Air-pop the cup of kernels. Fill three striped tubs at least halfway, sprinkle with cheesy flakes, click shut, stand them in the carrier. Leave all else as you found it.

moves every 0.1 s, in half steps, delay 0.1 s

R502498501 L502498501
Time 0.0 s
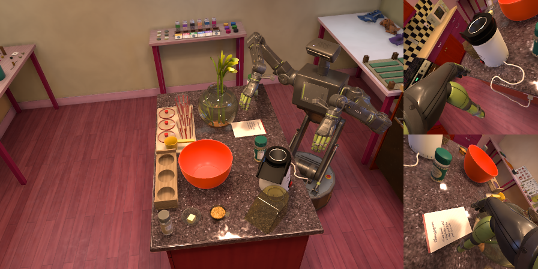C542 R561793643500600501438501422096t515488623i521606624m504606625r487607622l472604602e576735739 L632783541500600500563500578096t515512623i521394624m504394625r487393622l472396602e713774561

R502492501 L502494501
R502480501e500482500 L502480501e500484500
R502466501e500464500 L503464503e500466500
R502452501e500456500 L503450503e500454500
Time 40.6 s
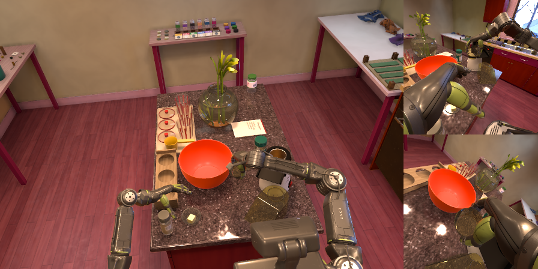C542 R524771489491599508473490596069t515507624i524591626m506590626r490543556l478542551e610742442 L465764442569568475450519415096t515512623i521394624m504394625r487393622l472396602e415771367

R439538462485522529500e465524509
R443540463485522527500e465524507
R449550467488518523500e467532507
R458564472490514517500
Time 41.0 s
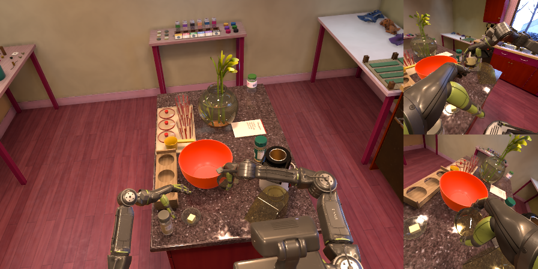C542 R510780481472596500490497599069t515507624i524591626m506590626r490543556l478542551e603747444 L465764442569568475450519415096t515512623i521394624m504394625r487393622l472396602e415770367

R472578479495508512500
R483594486497504506500
R489602489500504502500e488550503
R491604489 Le500500500
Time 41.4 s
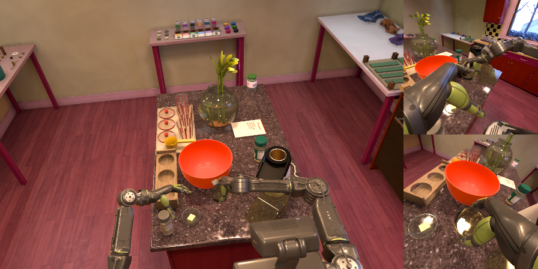C542 R504799477465594498496500600069t515507624i524591626m506590626r490543556l478542551e599758446 L465764442569568475450519415096t515512623i521394624m504394625r487393622l472396602e415771367

R491600489500502500500
R491590491
R495580493
R498558496
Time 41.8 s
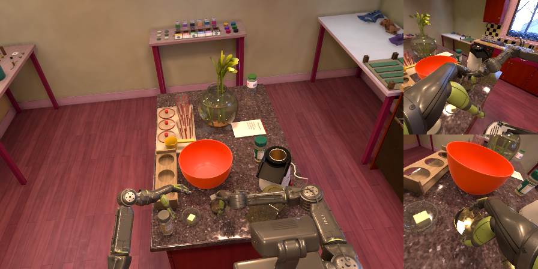C542 R501821476465594499497500600069t515507624i524591626m506590626r490543556l478542551e596769446 L465764442569568475450520415096t515512623i521394624m504394625r487393622l472396602e415770367

R502534496
R502518498
R502506498
hold
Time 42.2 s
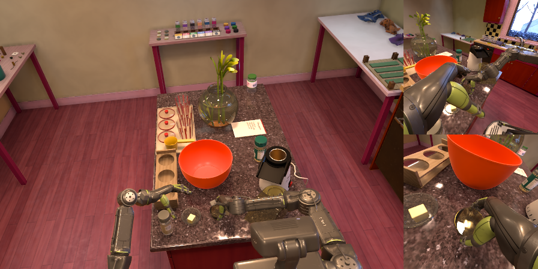C542 R501828476465594499497500600069t515507624i524591626m506590626r490543556l478542551e595775445 L465764442569568475450519415096t515512623i521394624m504394625r487393622l472396602e415770367

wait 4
R504498500
hold
hold
hold
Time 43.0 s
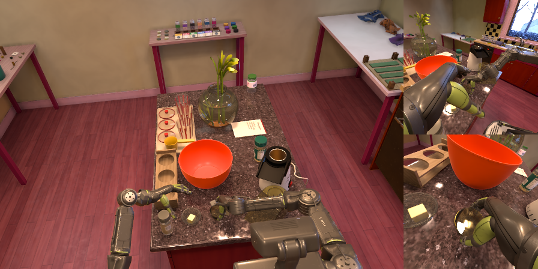C542 R501828476465594499497500600069t515507624i524591626m506590626r490543556l478542551e595775445 L465764442569568475450519415096t515512623i521394624m504394625r487393622l472396602e415770367

R502498498500502500500
R502502498
R502506496502500498500
R502508498502500498500
R502506498
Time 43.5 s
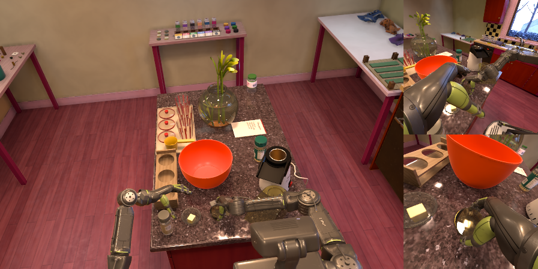C542 R501829476466594499498500600069t515507624i524591626m506590626r490543556l478542551e595776445 L465764442569568475450519415096t515512623i521394624m504394625r487393622l472396602e415770367

R502506498
R502498498
hold
R502498498
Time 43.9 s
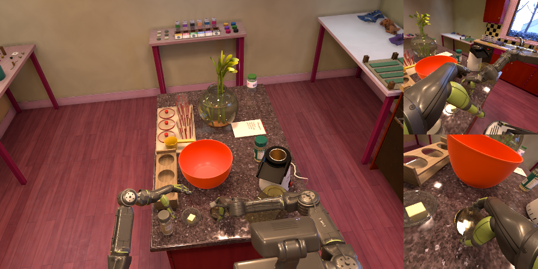C542 R501830476466594500498499600069t515507624i524591626m506590626r490543556l478542551e595776445 L465764442569568475450519415096t515512623i521394624m504394625r487393622l472396602e415770367

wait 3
Rt501514499i500493500m500494499
Rt500504500i500498500m500498500
Rt500499500i500501500m500501500
Rt500497500i500503500m500503500
Rt500494500i500505500m500505500
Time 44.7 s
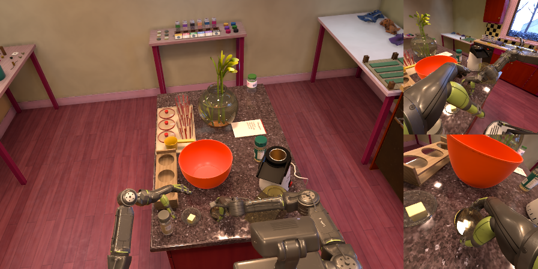C542 R501830476466594500498500600072t515505624i524593625m506591626r490543556l478542551e595776445 L465764442569568475450519415096t515512623i521394624m504394625r487393622l472396602e415770367

Rt500484499i500514498m500515499r500499502l500500503
Rt500486499i500510499m500511500r500498506l501498505
Rt500492500i500504500m500506500r500498504l500499503
Ri500499501r500498506l501498505
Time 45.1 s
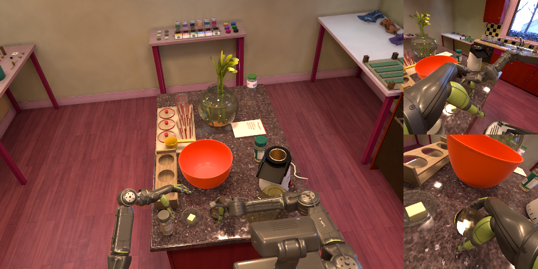C542 R501830476466594500498500600096t515490623i524605624m506604625r490541560l478541555e595776445 L465764442569568475450519415096t515512623i521394624m504394625r487393622l472396602e415770367

Rr500499505
hold
Rl500500502
Rr500500501
Rm501500500r500500501
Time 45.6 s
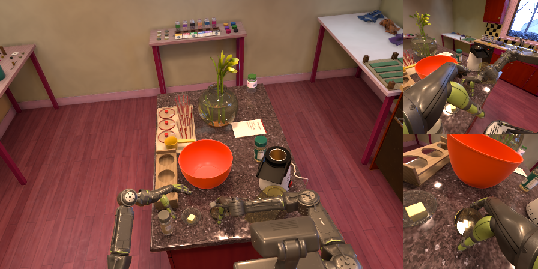C542 R501830476466594500498500600096t515490624i524603625m506604626r490540565l478539559e595776445 L465764442569568475450519415096t515512623i521394624m504394625r487393622l472396602e415770367

hold
R502494498
R502480498
R504460498
R508434499500500502500
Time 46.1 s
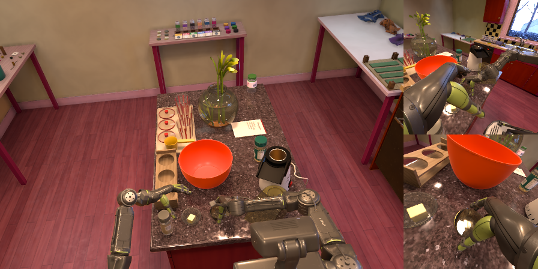C542 R501827476466594500498500600096t515490624i524603625m507604626r490540566l478539560e595776445 L465764442569568475450519415096t515512623i521394624m504394625r487393622l472396602e415770367

R514414497500498504500e516456505
R527406494499492506500e536448505
R543406492499490506500
R553406491499488508500
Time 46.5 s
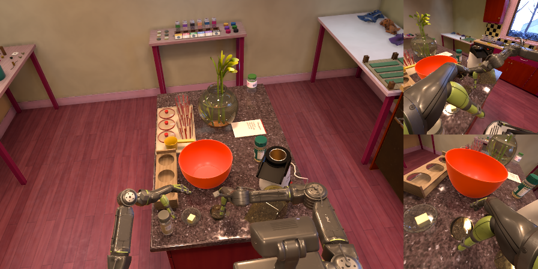C542 R505810475463593498495500600096t515490624i524603625m507604626r490540566l478539560e600767446 L465764442569568475450519415096t515512623i521394624m504394625r487393622l472396602e415770367

R557408489499486510500
R557410489499484510500
R559410490499484510500e574468485
R561412490501484510500
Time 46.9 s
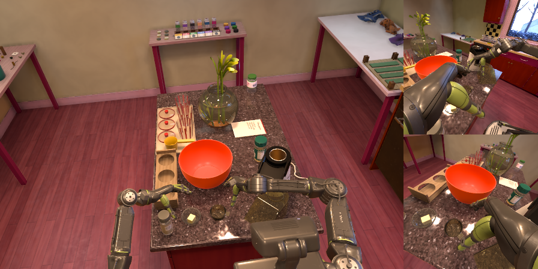C542 R517790473457590494484499599096t515490624i524603625m507604626r490540566l478539560e616760445 L465764442569568475450519415096t515512623i521394624m504394625r487393622l472396602e415770367

R565420488501482512500
R578438487499480514500
R592456487499476514500
R602472484500474516500
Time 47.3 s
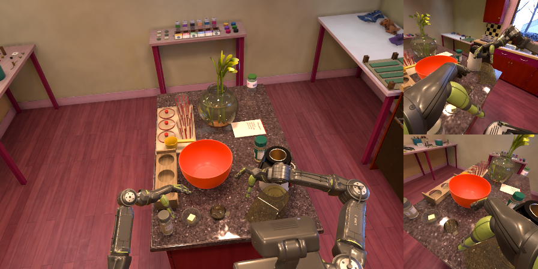C542 R532774470451586488471497596096t515490624i524603625m507604626r490540566l478539560e633756439 L465764442569568475450520415096t515512623i521394624m504394625r487393622l472396602e415770367

R606480482500472518500
R608484482500472518500
R606482482500472518500e579528431
R606482482500472518500
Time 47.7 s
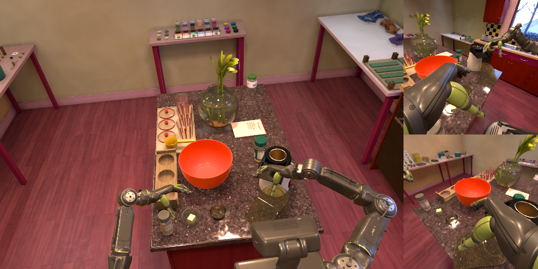C542 R554770466443579477453491588096t515491624i524603625m507604626r490540566l478539560e655764426 L465764442569568475450519415096t515512623i521394624m504394625r487393622l472396602e415770367

R604482482500472518500
R602486484498472518500
R594486485498474516500
R570488486499480512500
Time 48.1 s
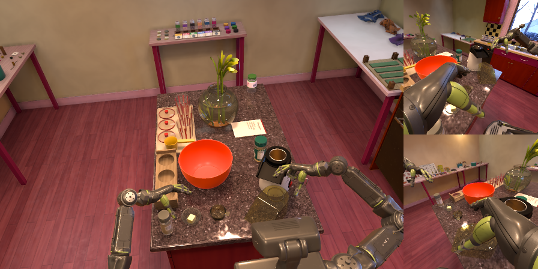C542 R576766462438571466438483576096t515491624i524603625m507604626r490540566l478539560e667769412 L465764442569568475450519415096t515512623i521394624m504394625r487393622l472396602e415770367

R543494490499486506500
R520498496500492502500
hold
hold
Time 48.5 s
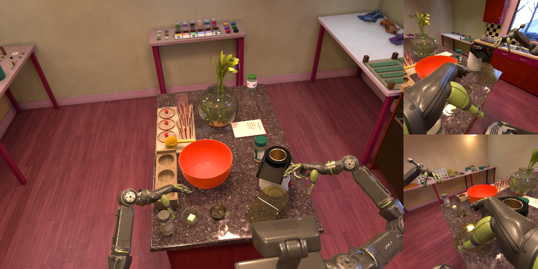C542 R584764461438568461432479571096t515490624i524603625m507604626r490540566l478539560e670771408 L465764442569568475450519415096t515512623i521394624m504394625r487393622l472396602e415770367

hold
R500498496
hold
B498502495
B493506482
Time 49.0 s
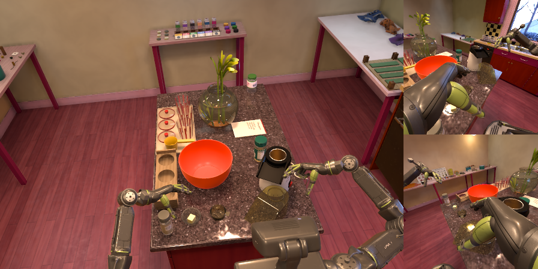C542 R584765461439568460432480571096t515491624i524603625m507604626r490540566l478539560e670771408 L465764442569568475450519415096t515512623i521394624m504394625r487393622l472396602e415770367

B487511466
B481517451
B477521440
B475523434
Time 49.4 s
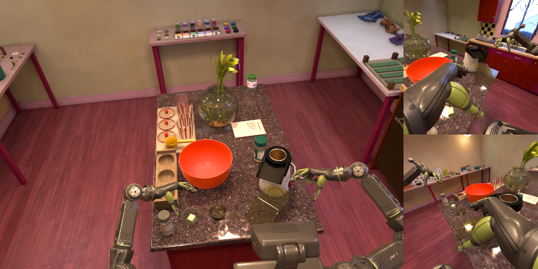C542 R591765452435568466439480577096t515491624i524603625m507604626r490540566l478539560e671770391 L471764444566568469443519420096t515512623i521394624m504394625r487393622l472396602e413770373

B475523434
B477522438
B480519447
B485514460
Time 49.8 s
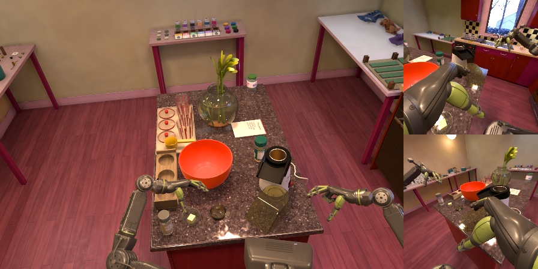C542 R600764429430568480455480587096t515491624i524603625m507604626r490540566l478539560e667771355 L481764445559569457428520433096t515512623i521394624m504394625r487393622l472396602e412770389

B491508477
hold
hold
hold
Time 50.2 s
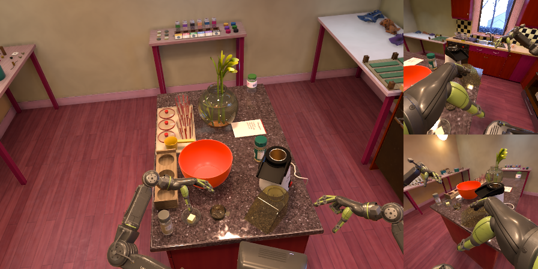C542 R602764420428568486462480590096t515491624i524603625m507604626r490540566l478539560e664771341 L485764446555568452423520439096t515512623i521394624m504394625r487393622l472396602e412770395

hold
hold
hold
hold
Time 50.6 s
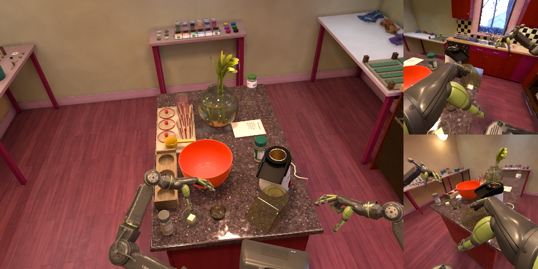C542 R603765421428568485462480590096t515491624i524603625m507604626r490540566l478539560e664771341 L486764447555568452423519439096t515512623i521394624m504394625r487393622l472396602e412770395

hold
hold
Lt502499500i500499499
Lt527482502i501494497m500494499r500498500
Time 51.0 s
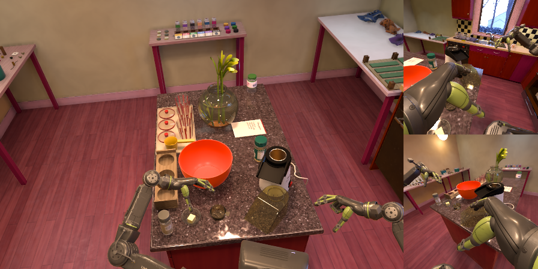C542 R603765421428568485462480590096t515491624i524603625m507604626r490540566l478539560e664771341 L485764446555568452423519439096t515512623i521394624m504394625r487393622l472396602e412770395

Lt554452492i503477488m500480496r499489496l498497498
Lt557424473i504470481m500466488r497476488l495493495
Lt525411455i504473480m500466484r496471483l491486489
Lt489427458m500478486r497480487l490484485
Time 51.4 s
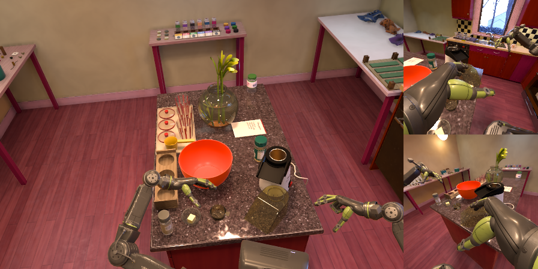C542 R603764421428568485462480590096t515491624i524603625m507604626r490540566l478539560e664771341 L485764446555568452423519439081t569470617i524374614m504373621r486381617l470394601e412770394

Lm500490491r498490492l493488488
Lt489487491i501500499m501495495r499495495
Lt494497500i499513509m501504502r499499498
Lt501502502i498536513m501526513r501514508l500504503
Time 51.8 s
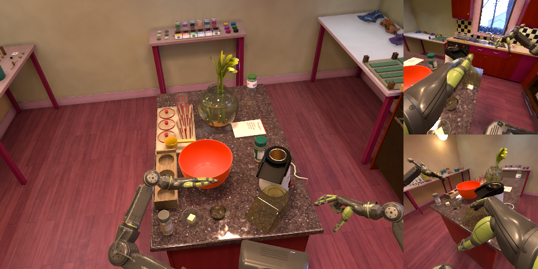C542 R603765421428568485462480590096t515491624i524603625m507604626r490540566l478539560e664771341 L485764446555568452423519439028t561399575i526360601m504351606r483360603l461381590e412770395

Lt502504504i497550505m500551512r503539513l503523510
Li498543495m500553501r503550506l506541506
Lt504504502i499523493m500535494r503544494l506543496
Lr501525491
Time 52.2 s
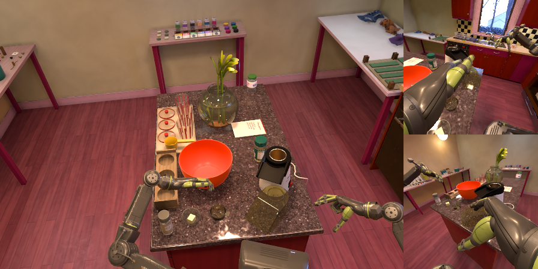C542 R603765421428568485462480590096t515491624i524603625m507604626r490540566l478539560e664771341 L485764446555568452423519439000t562402579i523411610m505399619r486397615l465405601e412770395

Li500503498m500506496l501510494
Ll501503498
hold
Ri499500500m499500500r500499503 Lm500501500
